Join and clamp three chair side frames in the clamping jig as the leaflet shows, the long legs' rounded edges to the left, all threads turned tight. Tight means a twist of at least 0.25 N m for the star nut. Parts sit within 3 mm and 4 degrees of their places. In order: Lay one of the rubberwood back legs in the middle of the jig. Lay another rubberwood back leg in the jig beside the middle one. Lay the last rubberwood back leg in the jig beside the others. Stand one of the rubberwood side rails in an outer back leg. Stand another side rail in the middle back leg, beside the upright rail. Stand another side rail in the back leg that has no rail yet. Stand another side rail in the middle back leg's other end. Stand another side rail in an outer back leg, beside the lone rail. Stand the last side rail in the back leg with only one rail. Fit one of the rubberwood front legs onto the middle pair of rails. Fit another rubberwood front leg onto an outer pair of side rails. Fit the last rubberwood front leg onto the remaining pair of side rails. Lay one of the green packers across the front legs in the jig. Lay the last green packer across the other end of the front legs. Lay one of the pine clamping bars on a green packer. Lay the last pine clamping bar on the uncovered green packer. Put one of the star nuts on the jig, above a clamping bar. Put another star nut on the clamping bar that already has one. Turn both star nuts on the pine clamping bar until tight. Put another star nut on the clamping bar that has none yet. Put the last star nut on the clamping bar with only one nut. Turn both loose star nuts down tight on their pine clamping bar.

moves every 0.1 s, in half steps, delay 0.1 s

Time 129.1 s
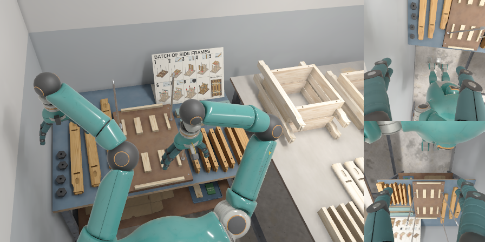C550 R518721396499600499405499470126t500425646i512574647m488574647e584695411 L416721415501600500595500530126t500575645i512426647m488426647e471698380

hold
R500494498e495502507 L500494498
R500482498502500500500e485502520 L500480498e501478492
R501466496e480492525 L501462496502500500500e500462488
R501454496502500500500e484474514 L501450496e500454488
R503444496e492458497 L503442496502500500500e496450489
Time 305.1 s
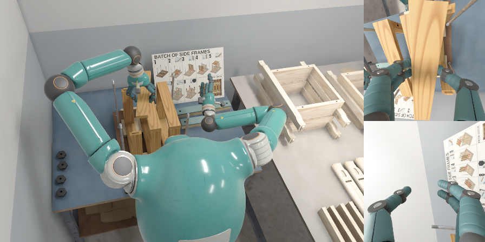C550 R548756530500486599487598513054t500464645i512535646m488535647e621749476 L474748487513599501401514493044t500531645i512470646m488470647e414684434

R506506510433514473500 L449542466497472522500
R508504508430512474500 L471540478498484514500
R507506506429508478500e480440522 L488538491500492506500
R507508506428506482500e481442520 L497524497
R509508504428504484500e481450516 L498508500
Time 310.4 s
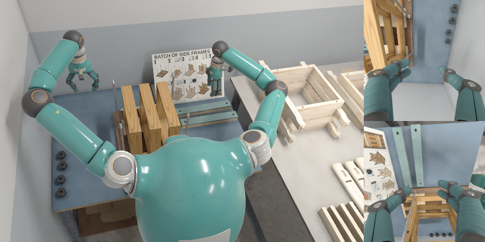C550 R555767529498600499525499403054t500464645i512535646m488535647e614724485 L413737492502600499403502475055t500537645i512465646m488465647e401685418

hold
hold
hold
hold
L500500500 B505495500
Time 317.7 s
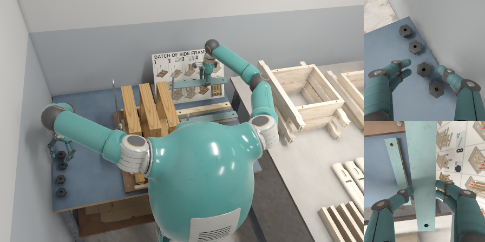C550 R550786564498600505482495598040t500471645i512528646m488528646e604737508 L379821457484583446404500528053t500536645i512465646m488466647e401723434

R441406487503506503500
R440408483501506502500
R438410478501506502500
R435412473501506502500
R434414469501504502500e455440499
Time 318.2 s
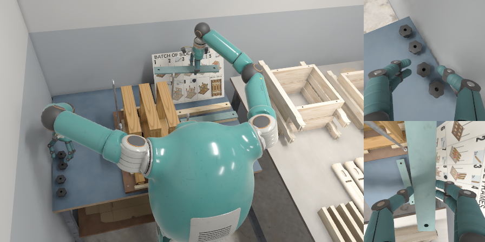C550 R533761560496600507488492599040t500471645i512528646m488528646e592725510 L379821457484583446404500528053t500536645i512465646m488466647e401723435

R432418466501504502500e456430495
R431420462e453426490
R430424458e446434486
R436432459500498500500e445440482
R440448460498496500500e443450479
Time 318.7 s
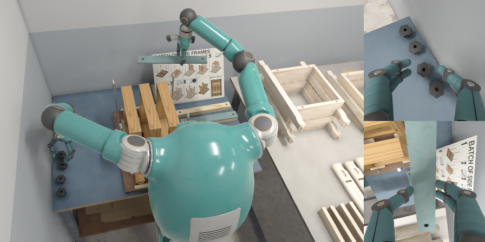C550 R514739550495600508490491599040t500471645i512528646m488528646e579707508 L379821457484583446404500528053t500536645i512465646m488466647e401723434

R436472459495490497500e438468478
R429498455493488494500
R418516448493486494500
R413520445493486494500
R424526452495488497500
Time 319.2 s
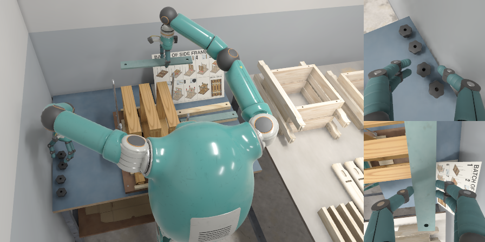C550 R495736538499600503480497598040t500471645i512528646m488528646e561700502 L379821457484583446404500528053t500536645i512465646m488466647e401723434

R438528461497492497500
R462534478499494498500
R482538489
R495526497
R498508500498500501500
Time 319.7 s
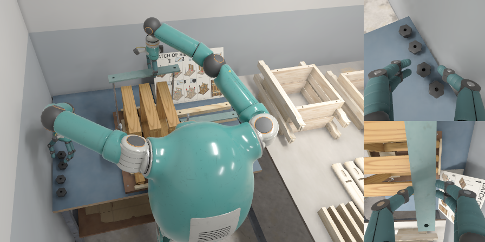C550 R484745530502600501475500597040t500471645i512528647m488528646e547705497 L379821457484583446404500528053t500536645i512465646m488466647e401723435

hold
hold
R500502500500500502500
R500506502501502504500
R500506502500502506500
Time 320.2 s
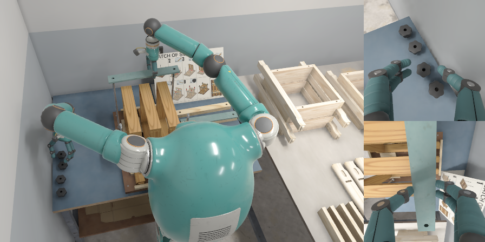C550 R483745530500600500475500597040t500471645i512528647m488528646e547705497 L379821457484583446404500528053t500536645i512465646m488466647e401722434

R500506502499500506500
R500506500
R500506500500500502500
R500510500
R500516500
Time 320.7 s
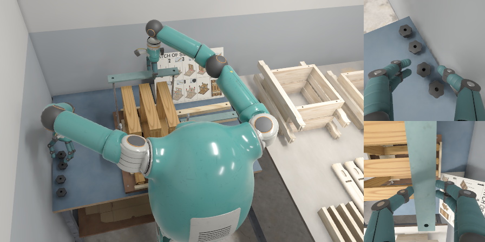C550 R483747531497600500475500597040t500471645i512528646m488528646e550707499 L379821457484583446404500528053t500536645i512465646m488466647e401723434

R500520500
R500520500
R500518500
R500518500
R500514502
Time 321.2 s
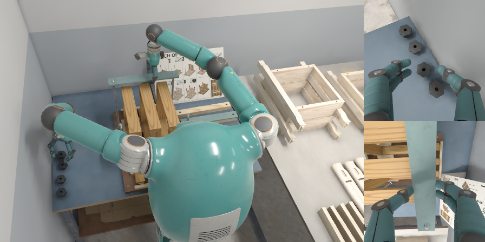C550 R483752530497600500475500597040t500471645i512528646m488528646e551710500 L379821457484583446404500528053t500536645i512465646m488466647e401723434

R499506504
R498502501
R497502497
R499502496
R503502497
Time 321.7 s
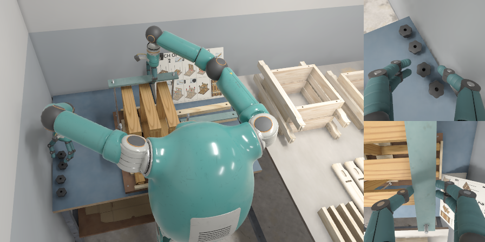C550 R483754531497600500475500597040t500471645i512528646m488528646e551711500 L379821457484583446404500528053t500536645i512465646m488466647e401722434

R504502499
R503502503
hold
R498502500
Re500494498
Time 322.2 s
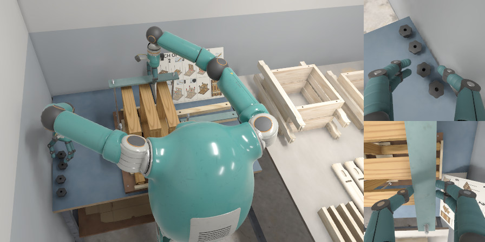C550 R483755531497600499475500597040t500471645i512528647m488528646e552712501 L379821457484583446404500528053t500536645i512465646m488466647e401723434

R500502500
R500500500
hold
hold
R500498500
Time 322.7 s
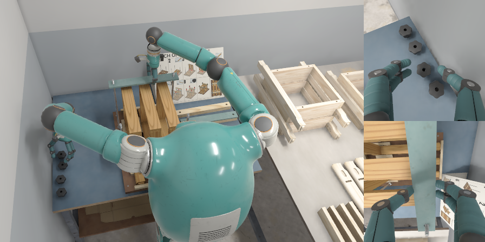C550 R483756530497600499475500597040t500471645i512528647m488528646e552711500 L379821457484583446404500528053t500536645i512465646m488466647e401723435

hold
hold
R500508500
R500516500
R500520500
R500518500
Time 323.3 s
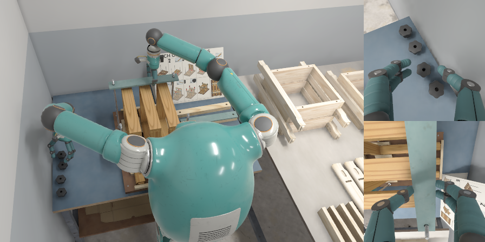C550 R483758530497600500475500597040t500471645i512528647m488528646e552712501 L379821457484583446404500528053t500536645i512465646m488466647e401723434

R500518500
R500518500
R500514500
R500508500t500518495i500485496m500486497
Rt500506499i500495499m500495499
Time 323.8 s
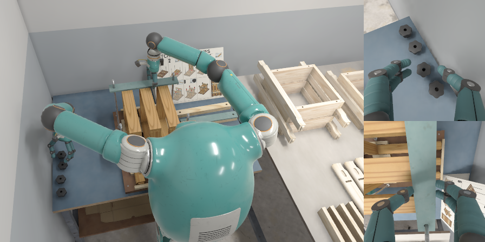C550 R483762530497600500475500597040t500471645i512528647m488528646e553715501 L379821457484583446404500528053t500536645i512465646m488466647e401723434

R500498500t500499500i500501500m500501500
Rt500498500i500502500m500502500
R500492500t500497500i500503500m500503500
R500470500t500496500i500504500m500504500
R502446500500498500500t500495500i500504500m500504500
R512440501502488500500t500497500
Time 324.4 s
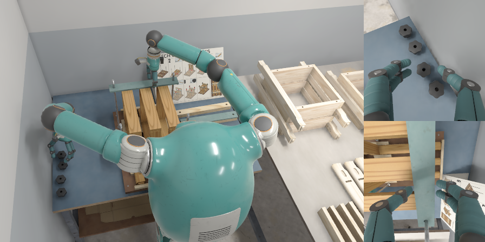C550 R483758531497600499475500597049t500466645i512532647m488532647e552714501 L379821457484583446404500528053t500536645i512465646m488466647e401723435

R526444503501474502500m500502500
R548440504503448505500
R571436506505426505500e577472528
R585444507507416504500e594466526
R591458507507410504500e600472521
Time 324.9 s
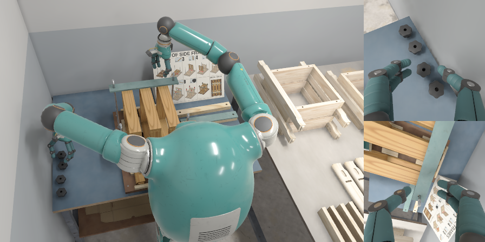C550 R495741532493600501436495577053t500464645i512534647m488535647e563706504 L379821457484583446404500528053t500536645i512465646m488466647e401723434

R594476503507408504500e606482515
R597496502508408502500e607492509
R597514502508412500500e602510505
R595530501507418498500e596526504
R582546500507428498500e581534500
